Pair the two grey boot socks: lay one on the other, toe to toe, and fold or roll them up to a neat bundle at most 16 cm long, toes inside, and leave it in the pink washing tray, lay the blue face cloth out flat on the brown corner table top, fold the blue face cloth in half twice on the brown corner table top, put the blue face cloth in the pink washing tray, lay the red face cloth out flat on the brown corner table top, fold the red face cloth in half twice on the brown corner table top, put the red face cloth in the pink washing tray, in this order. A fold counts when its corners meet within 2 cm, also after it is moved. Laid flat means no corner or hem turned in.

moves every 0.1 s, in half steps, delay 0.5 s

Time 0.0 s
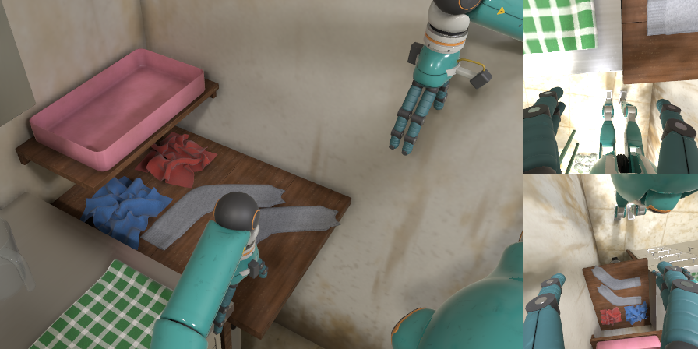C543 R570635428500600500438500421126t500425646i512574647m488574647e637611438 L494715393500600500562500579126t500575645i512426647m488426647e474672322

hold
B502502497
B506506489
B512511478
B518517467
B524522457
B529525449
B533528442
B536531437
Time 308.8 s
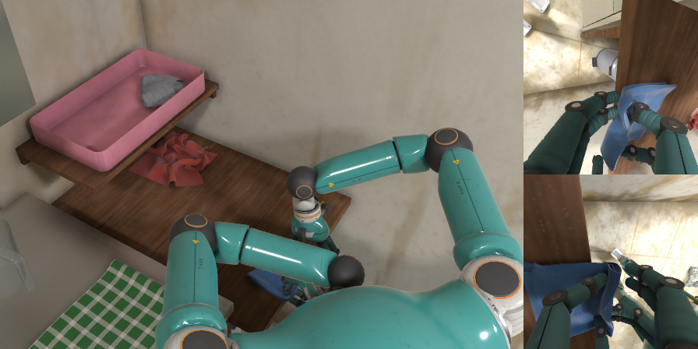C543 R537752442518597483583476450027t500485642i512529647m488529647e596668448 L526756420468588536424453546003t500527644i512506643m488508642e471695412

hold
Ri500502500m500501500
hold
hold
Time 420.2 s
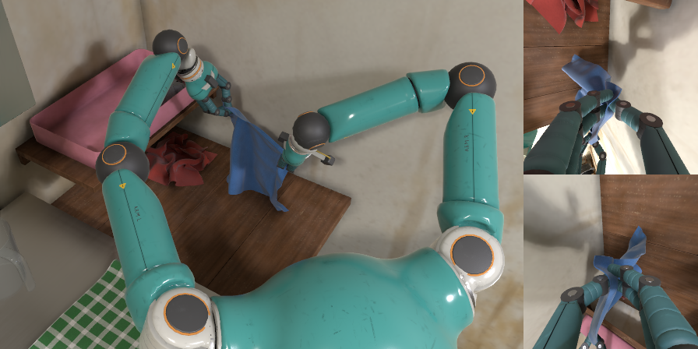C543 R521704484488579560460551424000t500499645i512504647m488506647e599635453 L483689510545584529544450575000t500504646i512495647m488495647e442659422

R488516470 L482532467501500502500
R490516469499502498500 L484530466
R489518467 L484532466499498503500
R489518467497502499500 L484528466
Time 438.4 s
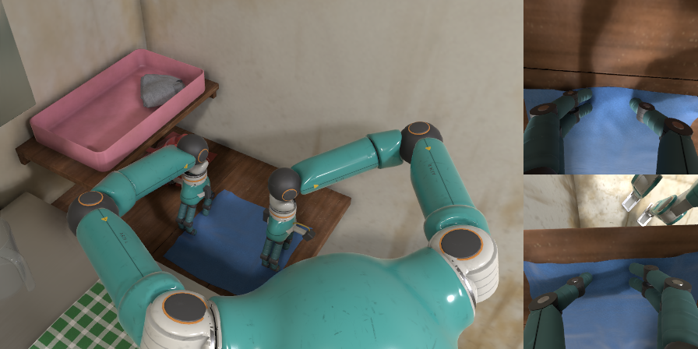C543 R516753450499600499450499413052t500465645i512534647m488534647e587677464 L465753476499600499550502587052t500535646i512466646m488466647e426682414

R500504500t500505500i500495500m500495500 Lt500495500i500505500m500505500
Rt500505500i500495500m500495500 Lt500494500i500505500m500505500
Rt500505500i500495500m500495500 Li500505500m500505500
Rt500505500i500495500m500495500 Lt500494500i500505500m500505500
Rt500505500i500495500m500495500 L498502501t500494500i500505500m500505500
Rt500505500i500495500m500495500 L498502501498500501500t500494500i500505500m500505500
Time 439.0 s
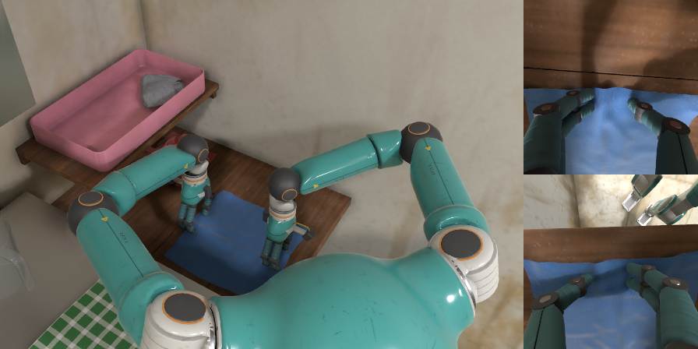C543 R516753450499600500450499413045t500468645i512530647m488530647e587677464 L465753476499600499550502587045t500532646i512470646m488469647e426682414

Rt500505500i500495500m500494500 L500504500t500494500i500505500m500505500
Rt500505500i500495500m500494500 L499504498t500494500i500505500m500505500
R501504497498500501500t500505500i500495500m500494500 Lt500494500i500505500m500505500
Rt500505500i500495500m500494500 L497504499498500501500t500494500i500505500m500505500
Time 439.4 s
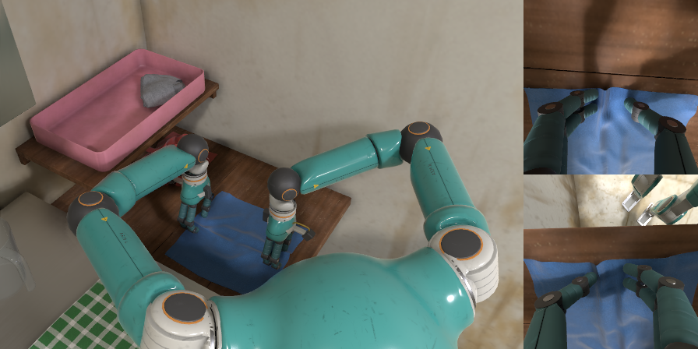C543 R516753450499600500450499413035t500473645i512525646m488524647e587677464 L465753476499600499550501587035t500527646i512476646m488474647e426682414

Rt500504500i500495500m500494500 L497504499496500502500t500494500i500505500m500505500
Rt500504500i500495500m500494500 L499506498t500494500i500505500m500505500
Rt500504500i500495500m500494499 Lt500494499i500505500m500505500
Rt500504500i500495500m500494499 Lt500494500i500505500m500505500
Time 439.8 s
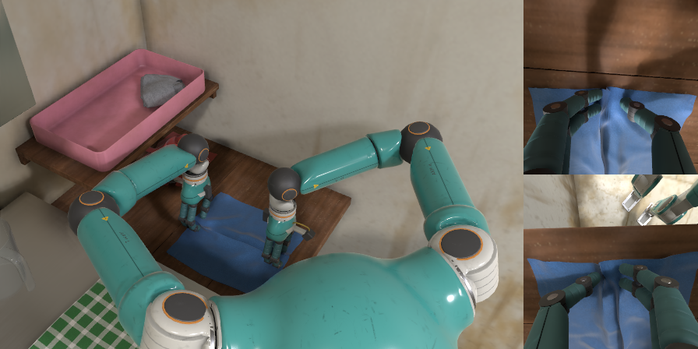C543 R516753450499600499450499413023t500479645i512519646m488518647e588677464 L465753476499600499550502587022t500520646i512482646m488481647e426682414

R500506500t500504500i500495500m500494500 Lt500494500i500505500m500506500
Rt500504500i500495500 Lt500494500i500505500m500506500
R502504499t500504500i500496500m500495500 L497504499t500494500i500506500m500506500
Rt500504500i500496500m500494499 Lt500493499m500506499
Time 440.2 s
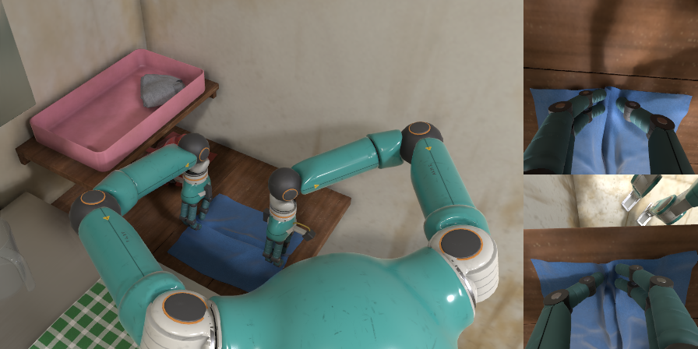C543 R516753450499600499450499413012t500483645i512513646m488511647e588677464 L465753476498600498550503587011t500515646i512487647m488486647e427682415

Rt500504500i500495500m500494500 Lt500495499i500507499m500507499
Rt500499500i500495500m500494500 Lt500498499i500503499m500508499
Rt500499500i500494500
Rt500502499i500498499m500498499 Lt500492497i500506498m500505498
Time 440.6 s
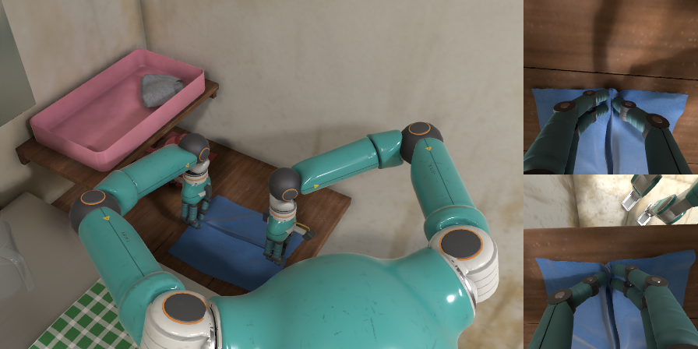C543 R516753450499600499450499413004t500487645i512508647m488507647e588677464 L465753476498600498550503587002t500510647i512491647m488491647e427682415

Rt500509497i500495497m500495497 Lt500486494i500510496m500508495
Rt500515494i500491495m500491495 Lt500480491i500514494m500512493
Rt500518492i500489494m500487493 Lt500480490i500515493m500514493
hold
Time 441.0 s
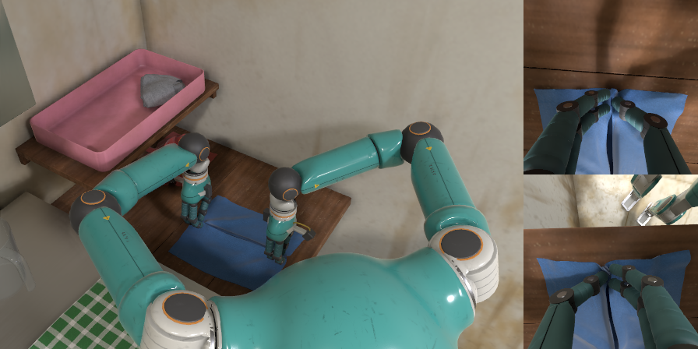C543 R516753450499600499450499413001t500486646i512506647m488503648e588677464 L465753476498600498550503587001t500511647i512492648m488493648e427682415

Rm500487494
Rt500516493
hold
R503492501 L500492500500500500500
R507470505501500497500 L503470505504500498500
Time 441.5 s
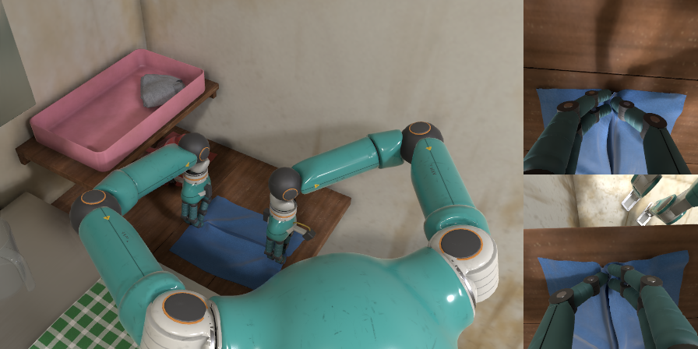C543 R516753450499600499450499413000t500488645i512504646m488503647e588677464 L465753476498600497550503587000t500508646i512493647m488495647e427682415

R511440512504502495500 L508440514507500496500
R515418519509502495500 L513418520509500495500
R522414529512500493500 L521416530511502494500
R533422541515500490500 L531422545513502491500
R539432552517502489500 L537432557517500489500
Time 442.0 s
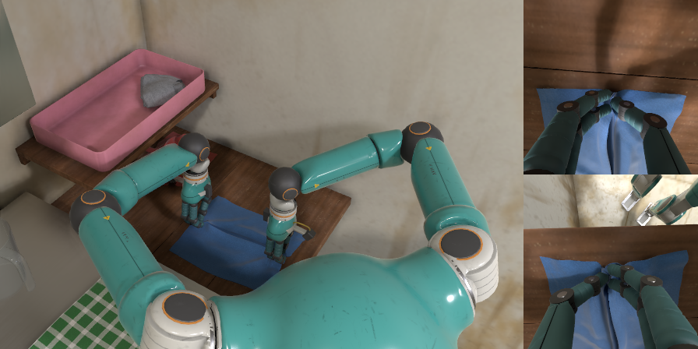C543 R516753450499600499450498413000t500488645i512503646m488503647e588677464 L465752476498600497550503587000t500508646i512493647m488495647e427682415

R540440558517502489500 L541438560518500491500
R537446553517502489500 L538446554518502491500
R534454546515500490500 L533454548516502491500
R527462538511500492500 L525462539512500493500
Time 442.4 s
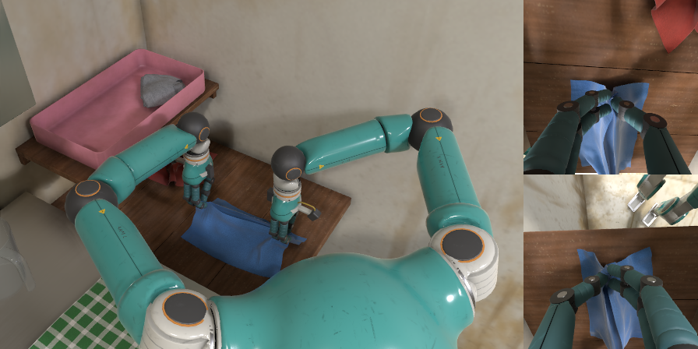C543 R520736455502600506450506414000t500488645i512503646m488503647e591666463 L468736481502600504551495586000t500508646i512493647m488495647e427675415

R521470530509502495500e510476493 L521470530509500495500
R512480518507502496500 L515482519505500497500
R506494508 L505492509504500498500
hold
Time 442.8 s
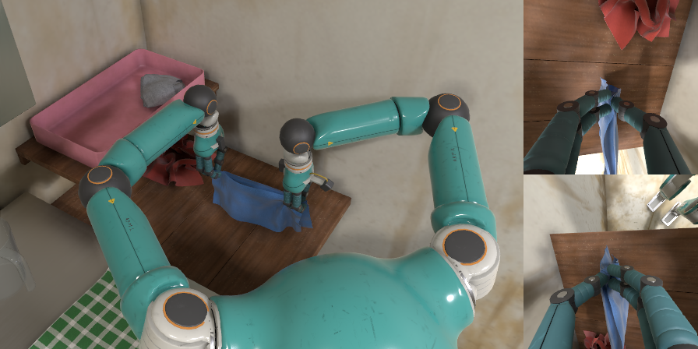C543 R529721468511598519450522416000t500488645i512503646m488503647e597655461 L478721495511598518550479584000t500508646i512493647m488494647e435669420

hold
hold
hold
R491510482504500498500 L489512483504500498500
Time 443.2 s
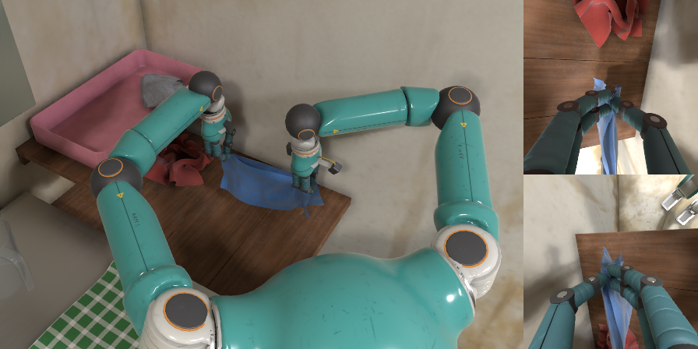C543 R533715473514596525451529418000t500488645i512503646m488503647e598652460 L482716500514596523550473583000t500508646i512493647m488494647e438668422

R478522464509498495500 L479524466509500495500
R467534447512498493500 L468536449512500493500
R461542437514500492500 L461542437514500492500
R462548434512500493500 L461550435511500492500
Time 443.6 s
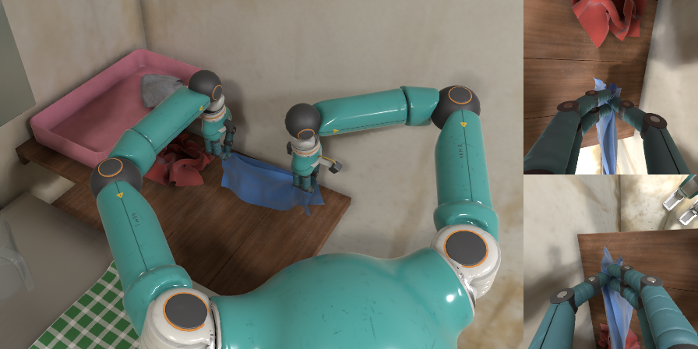C543 R533715474515596525451529418000t500488645i512503646m488503647e598652460 L482715501514596524550472582000t500508646i512493647m488494647e437668422

R464550438511500494500 L461554437510500493500
R465554439507500496500 L464556438507500496500
R465556439505500497500 L461556437505500497500
R465556439 L462556438
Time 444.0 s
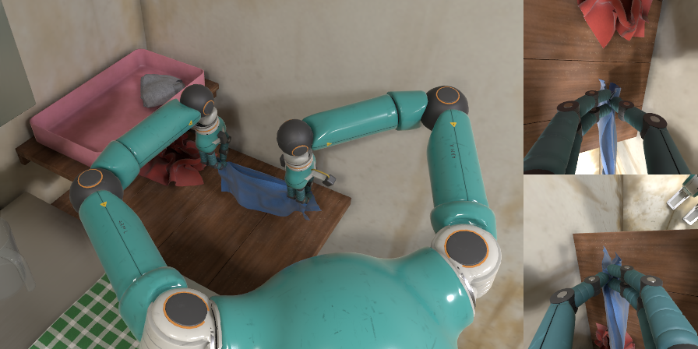C543 R529720467517594531452535419000t500488645i512503646m488503647e591653461 L478720494517594529549466581000t500508646i512493647m488494647e427671415

R465554439 L463556440
R466554441500500500500 L464556442
R468552445 L465554444500500500500
R471542450e444530476 L467544447
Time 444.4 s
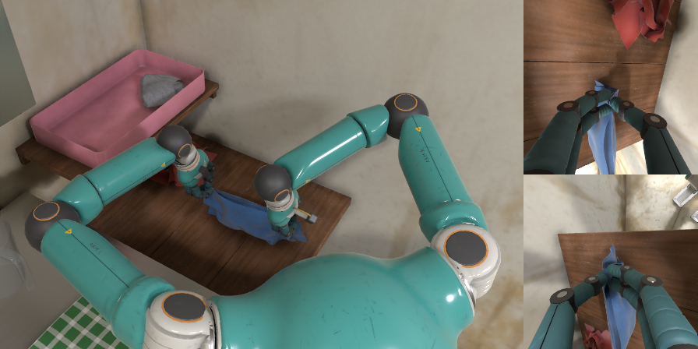C543 R521731453521590538454544423000t500488645i512503645m488503647e573659461 L470731480521591537547458578000t500508646i512493647m488494647e411677400

R474532455e451522476 L473534453
R477518462 L477520462e485488463
R483508468 L482508471
R491502482 L490500485
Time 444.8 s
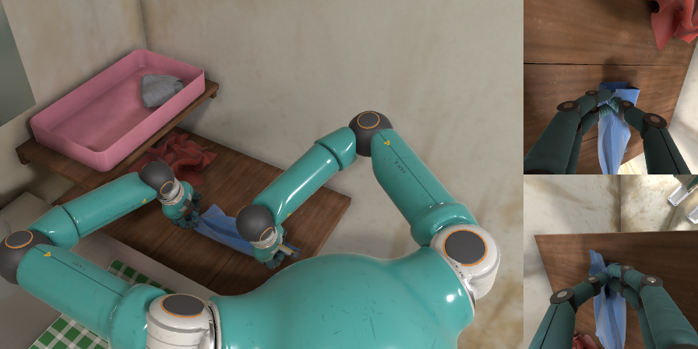C543 R512744438522589540455546423000t500488645i512503645m488503647e553670457 L461744466522590538546456577000t500508646i512493647m488494647e401682384

L496504493
hold
hold
R502500504t500515493i500491496m500488494 L502500504t500483492i500513494m500512494
